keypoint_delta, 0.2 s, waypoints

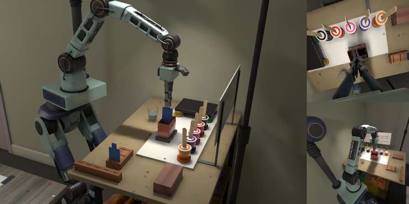R 80 586 1291, 0 100 0, -38 0 -92, 2. Base. Camera 775, 1 41 91, 100 -2 0

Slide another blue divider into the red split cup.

R500506500498501496502501504 B500500500
